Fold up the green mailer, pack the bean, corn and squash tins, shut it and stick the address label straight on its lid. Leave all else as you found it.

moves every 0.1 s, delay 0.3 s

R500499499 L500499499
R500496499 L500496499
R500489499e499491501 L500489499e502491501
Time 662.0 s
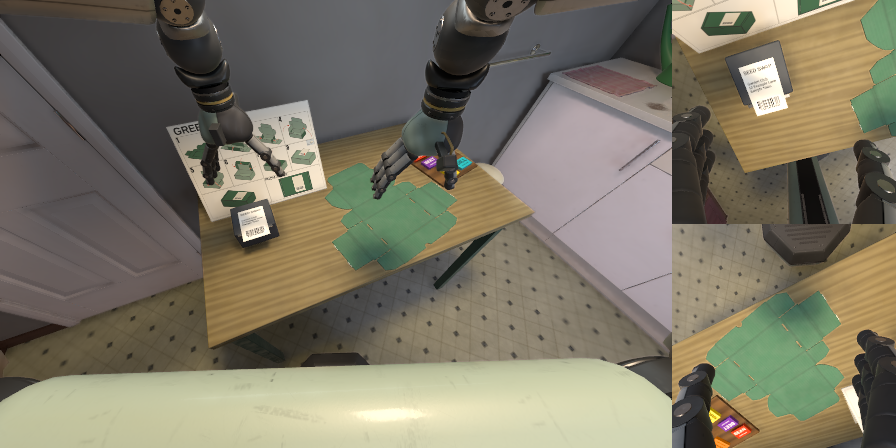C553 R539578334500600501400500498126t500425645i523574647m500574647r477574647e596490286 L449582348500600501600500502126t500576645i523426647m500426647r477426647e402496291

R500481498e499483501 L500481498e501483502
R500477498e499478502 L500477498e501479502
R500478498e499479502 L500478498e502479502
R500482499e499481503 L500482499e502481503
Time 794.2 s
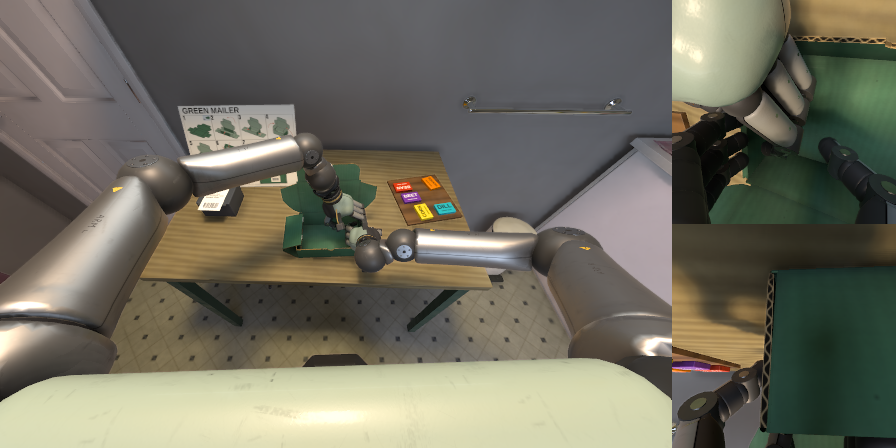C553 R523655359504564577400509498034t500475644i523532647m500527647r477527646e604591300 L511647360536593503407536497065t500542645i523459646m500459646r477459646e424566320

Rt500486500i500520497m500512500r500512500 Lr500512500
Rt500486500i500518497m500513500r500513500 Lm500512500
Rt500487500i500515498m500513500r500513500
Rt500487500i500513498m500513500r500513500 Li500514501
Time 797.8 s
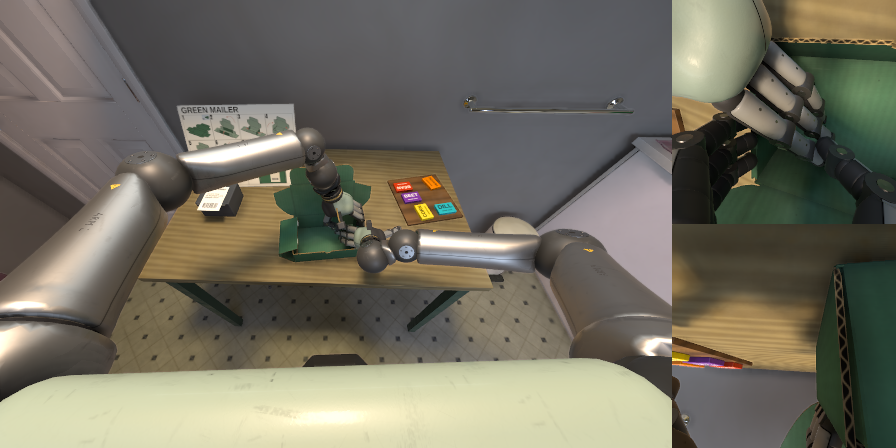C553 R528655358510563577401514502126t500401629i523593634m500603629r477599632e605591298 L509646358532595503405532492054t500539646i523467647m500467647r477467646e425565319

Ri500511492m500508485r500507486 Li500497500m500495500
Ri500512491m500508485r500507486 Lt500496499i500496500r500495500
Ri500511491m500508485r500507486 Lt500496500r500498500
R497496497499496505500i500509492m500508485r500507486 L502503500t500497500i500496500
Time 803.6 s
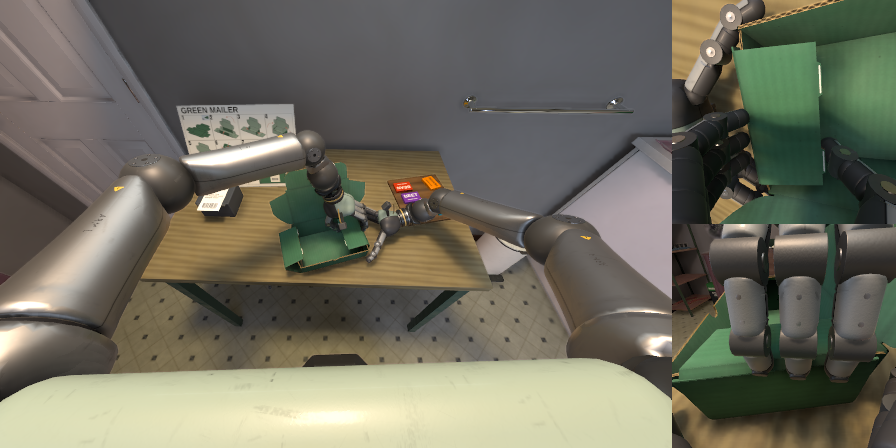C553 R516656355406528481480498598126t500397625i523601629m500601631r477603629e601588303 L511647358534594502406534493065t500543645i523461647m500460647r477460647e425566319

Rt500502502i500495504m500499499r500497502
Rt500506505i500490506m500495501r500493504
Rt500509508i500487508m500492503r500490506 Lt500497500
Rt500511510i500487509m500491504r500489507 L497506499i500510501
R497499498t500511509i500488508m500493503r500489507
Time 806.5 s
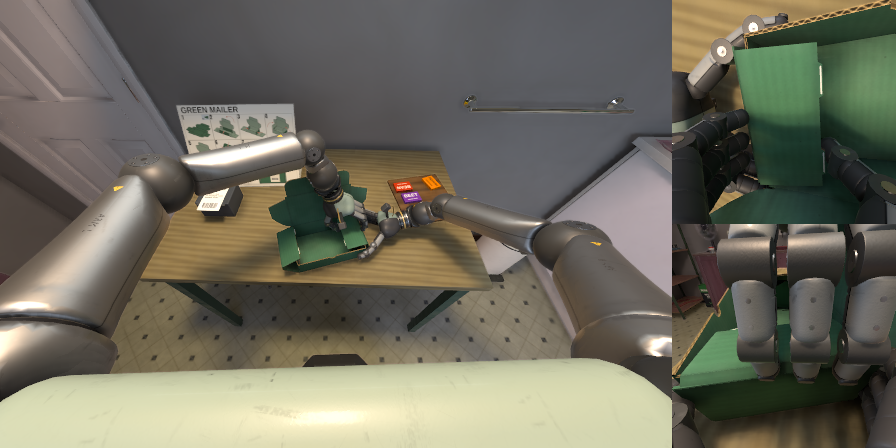C553 R516656355405528486484498599126t500417638i523581642m500576644r477574645e604588300 L510647359534594502406534493064t500542645i523461646m500460646r477460647e425566319

Li500507501
Rt500518507m500484505r500482505
hold
Lt500498500
hold
Rt500515507m500483506r500481505 Li500507500
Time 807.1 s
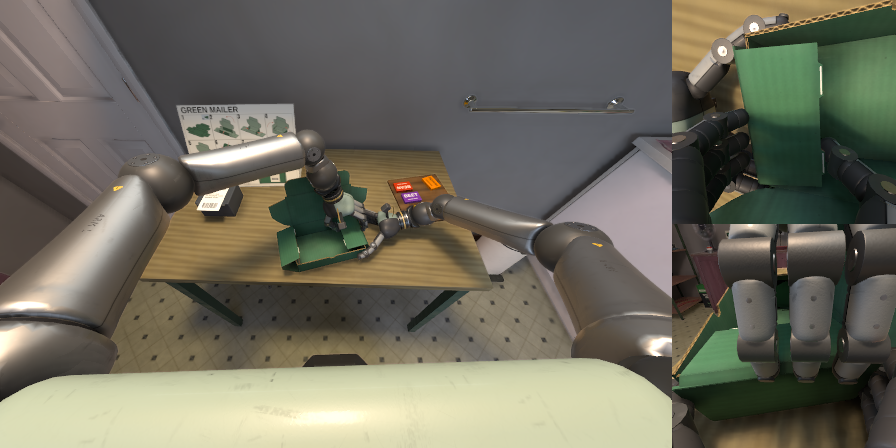C553 R516656355405528486485497599126t500417639i523580642m500576644r477574646e605588299 L510646359534594502406534493063t500541645i523460647m500460646r477460647e425566319

L498505499t500499500i500504500m500502500r500502500
L498500499i500501500m500505500r500505500
Rt500508504i500501500m500489504r500488504 L499493498
Rt500502502i500505498m500493503r500492503 L499485499t500494500i500503500m500502500r500502500
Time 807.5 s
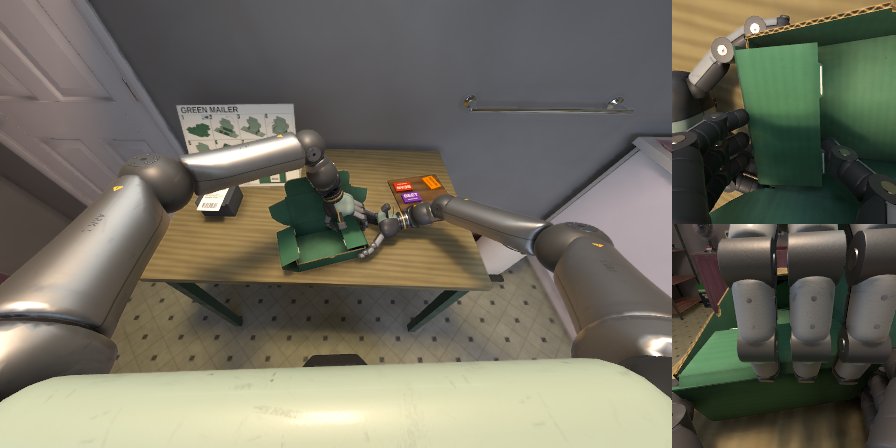C553 R516656355405528487485497599126t500417639i523580642m500576644r477573646e605588299 L510646359534594502406534493063t500542645i523460646m500460646r477460647e425566319

Rt500499500i500506497m500496502r500496502 L497478498502498502500t500482497i500509499m500507499r500506499
Rt500498500m500498501r500499501 L489473492506492503500t500472494i500514498m500511498r500511498
R499499498t500506504i500493504m500492504r500493503 L478473487510487505500m500511498r500511498e475484496
R499499498500501500500t500518508i500486506m500485505r500486504 L465479486509490504500t500507502i500498501m500497501r500498501
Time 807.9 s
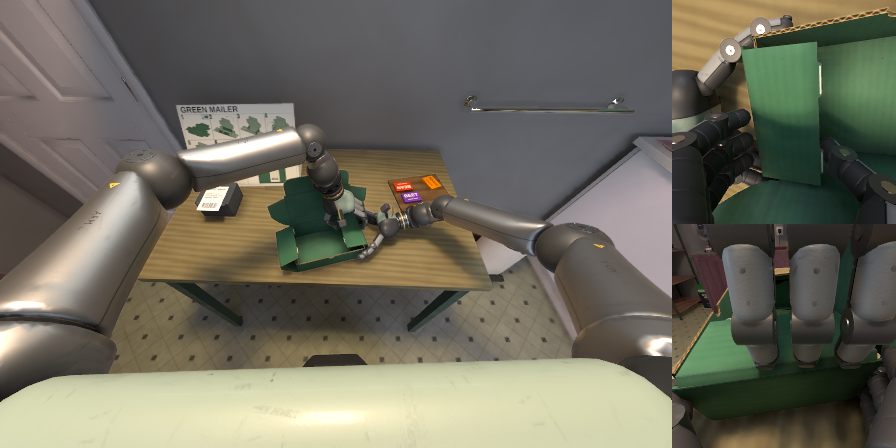C553 R515656354405528487486497599126t500414637i523584640m500577644r477574646e605588298 L510641358531595504405532493055t500538645i523463646m500464646r477464647e424563318

R499499498500502500500t500522510i500485507m500483506r500484505 L459487488505495502500
Rt500523510i500488505m500482506r500483505 L474495493502499500500
Rt500525510i500489505m500480506r500480505 L491499497
Rt500524510 Lm500499500
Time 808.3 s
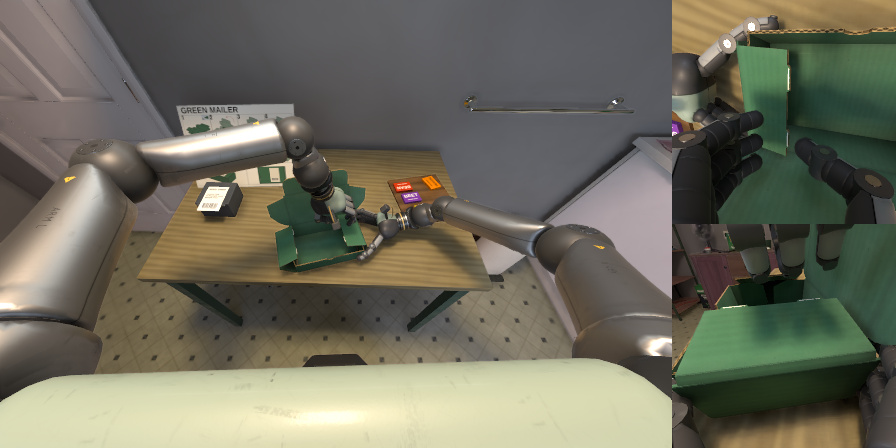C553 R515657354405528488487497599126t500414638i523579643m500575645r477572647e606589298 L499633354525595518406528483034t500523642i523471646m500471646r477471646e414558317

Rr500480505
R500499499 L496499498
R503500498499500500500 L472496496499504498500
R507501498497500500500 L445494494497509495500
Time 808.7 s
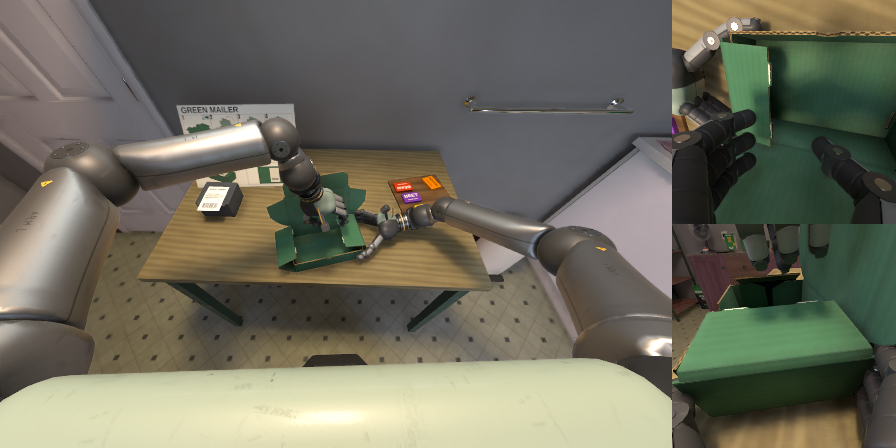C553 R515656354405528489487497599126t500416639i523576644m500573646r477571647e606589297 L494632353526595519406529483052t500536645i523466647m500466647r477466647e408558314

R506502497497501499500 L430496495498510492500
R504502497498503499500t500521508i500492503m500484505r500482505 L429499497501508489500
R505502497499505499500t500513506i500496502m500487504r500486504 L434501502506503486500e439506441
R507502497499505499500t500507504i500499501m500491504r500490504 L439503507509499483500e447508437
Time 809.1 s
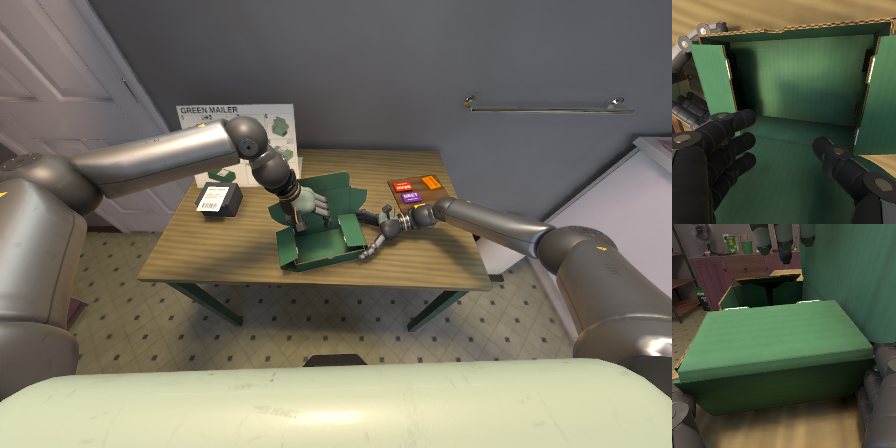C553 R517656354404527488487499599126t500416639i523577644m500573646r477572647e606589297 L479631351531594515406533491052t500536645i523466647m500466647r477466647e396558309

R508502497498505500500t500504503i500501500m500494503r500494502 L450509505507498486500e464508449
R507501498498505500500t500503503i500502500m500496502r500497502 L462517501503499490500e481507469
R506501498499505500500t500504503i500501500r500496501 L475521499501500493500
R506501499499505500500t500506504i500499500m500494502 L482522499501500495500
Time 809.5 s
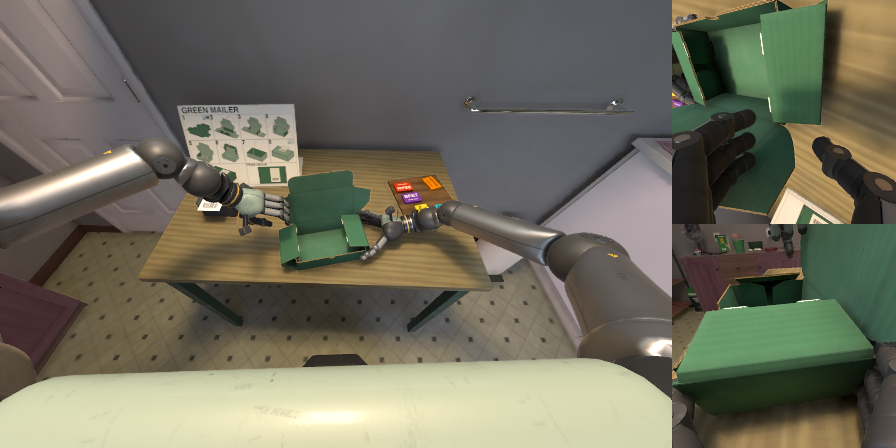C553 R519657354404528493493499600126t500415638i523579643m500575646r477572647e610590295 L452632354551583521415553498052t500536645i523466647m500466647r477465647e370561285

R505501498499505500500t500515508i500493503m500489504r500490503 L491514498501500497500
R504501498499505500500t500526511i500488505m500483506r500484505
R503501498t500528511i500487505m500481506r500482505 L501500499
Rt500527510i500487505m500480506r500481505
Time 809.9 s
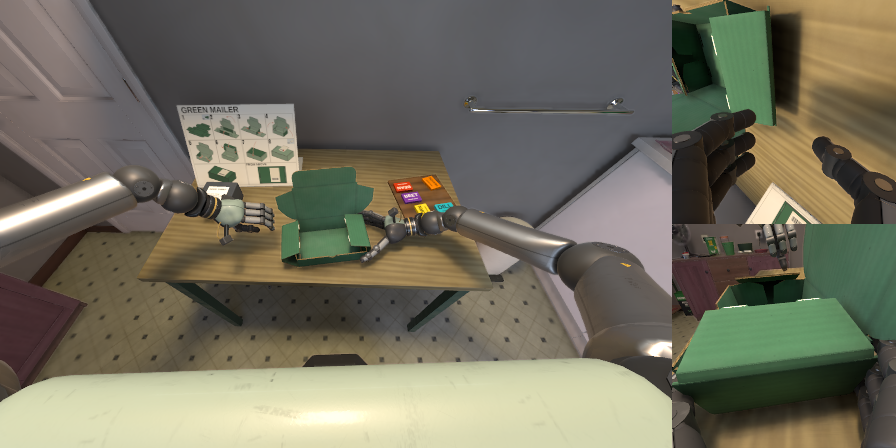C553 R521657353404527499499499600126t500412637i523581643m500576645r477573647e614591290 L442641354559577523421561499052t500536645i523466647m500466647r477466647e364564274

R502501499499501499500m500479506r500480505
Rr500479505
hold
hold
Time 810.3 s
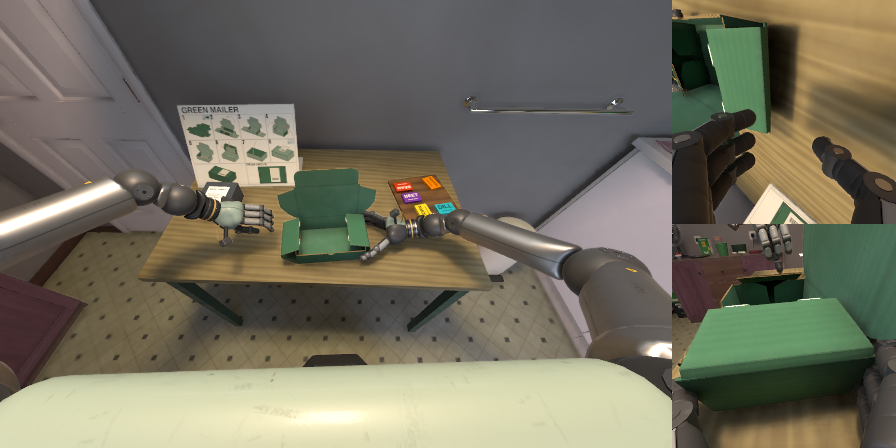C553 R521657353404528503502499600126t500418640i523578644m500575646r477572647e616592288 L442641354560577523421561499052t500536645i523466647m500466647r477466647e364565273

hold
Rt500520508i500490504m500483505r500483505 L501499499
Rt500512506i500494503m500487504r500487504 L502499499
Rt500506503i500497501m500491503r500490503
Rt500505503i500499501m500493503r500492503
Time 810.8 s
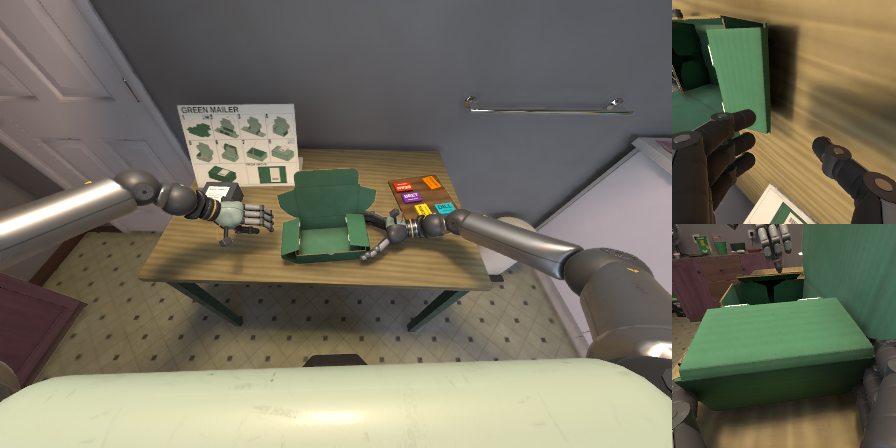C553 R521656353404528503503499600126t500418640i523578644m500574646r477572647e616591288 L442641354560577523421561499052t500536645i523466647m500466647r477466647e364565273

Rt500504503i500501500m500494502r500495502
Rt500504503m500495502r500496501 L501499499
Rt500507504i500498501m500492503r500494502
Rt500515507i500492503m500487504r500489503
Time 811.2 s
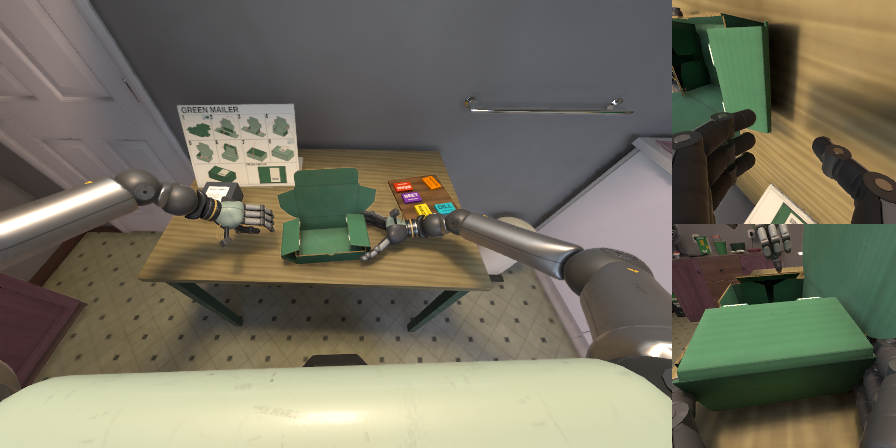C553 R521657353404528503503499600126t500414638i523580643m500575646r477572648e616591288 L442641354560577523421561499052t500536645i523466647m500466647r477466647e364565273

Rt500525510i500487505m500481505r500483504
Rt500527511i500486505m500480506r500481505 L502502498500500497500
Rt500526510r500481505 L504509495500499490500
Rm500481505r500481505 L507513493501498485500
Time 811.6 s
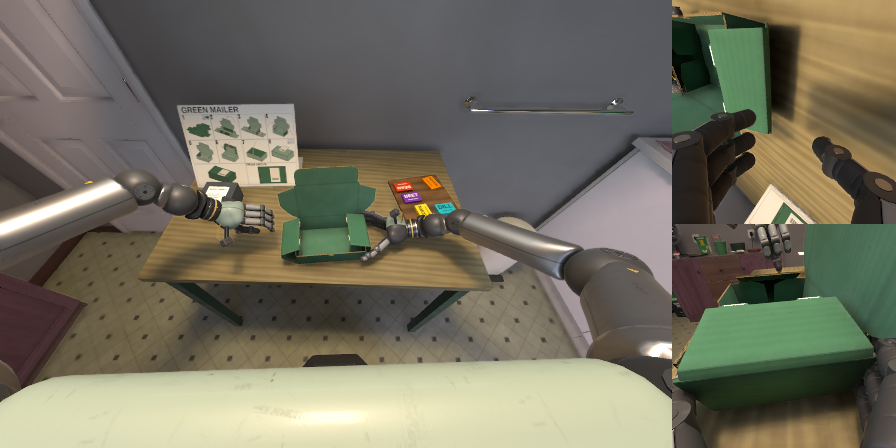C553 R521657353404528503503499600126t500415639i523579643m500575646r477572647e616591288 L442641354560577523421561499052t500536645i523466647m500466647r477466647e364565273

Ri500490504 L511513493501498484500
Rt500523509i500491504 L517509496501499487500
Rt500520508i500492503m500483505r500482505 L525505499501499491500
Rt500518507i500492503 L529500501501499496500
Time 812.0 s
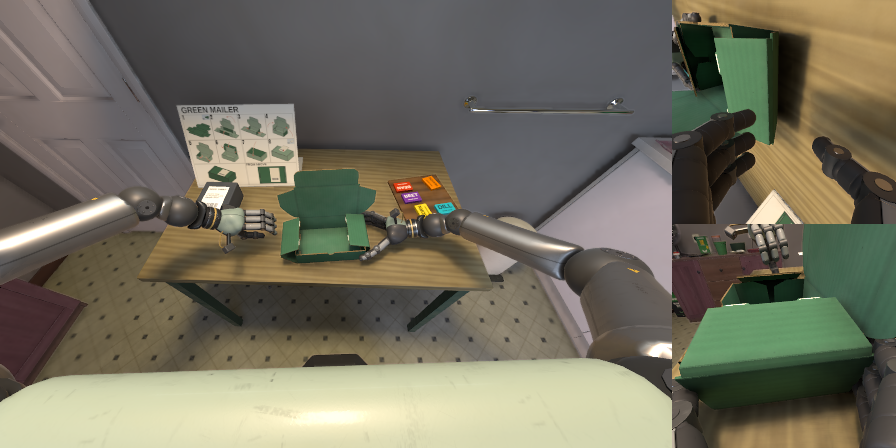C553 R521657353404528503503499600126t500418640i523577644m500573646r477571648e616591288 L445645352570567524432573498052t500536645i523466647m500466647r477466647e363568271

Rt500513506i500495502m500488504r500487504 L530499501502499499500
Rt500507504i500499501m500491503r500491503 L528497501503499501500
Rt500505503i500501500m500493503r500493502 L526497500503498502500
Rt500505503i500501500m500494503r500495502 L525498501503497506500
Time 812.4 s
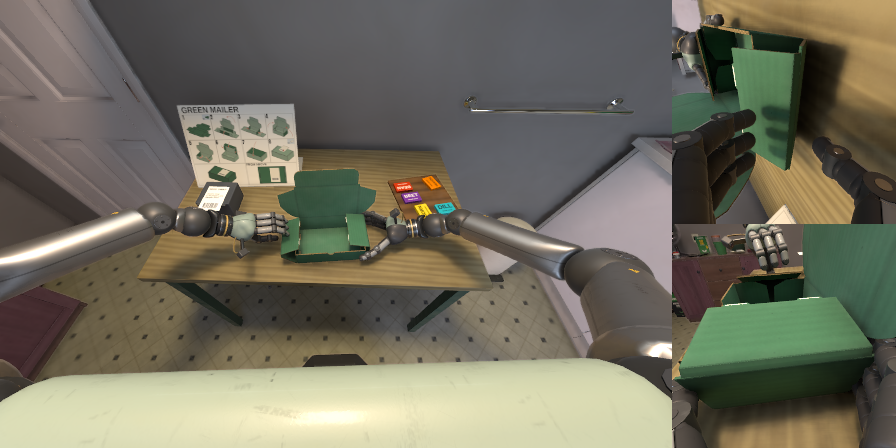C553 R521657353404528503503499600126t500417640i523577644m500573646r477571648e616591288 L456647352577558526440580498052t500536645i523466647m500466647r477466647e365573271

Rr500494502 L524499500503496511500e509499516
Rt500512506i500495502m500488504r500489503 L520499500504496515500
Rt500519509i500490504m500483505r500485504 L515500500503496516500
Rt500521509m500482505r500484504 L509501499502497513500
